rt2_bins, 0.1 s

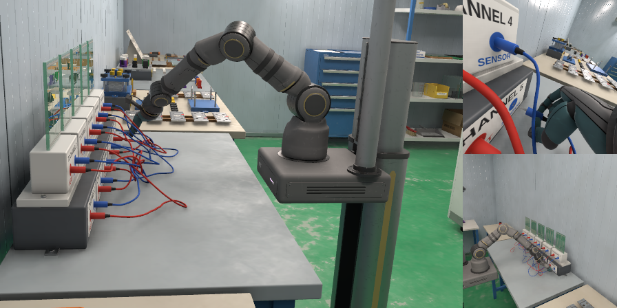R 567 -283 34, 47 -1 -88, -1 -100 0, 2, tips 15 28 90, 16 47 91, 5 38 53. Base. Camera 505 1410 439, -16 -95 -26, -99 15 5

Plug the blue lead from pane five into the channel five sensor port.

0 128 128 128 128 128 128 255 127 125 130 127 130 130 128 128 128 128 128 128
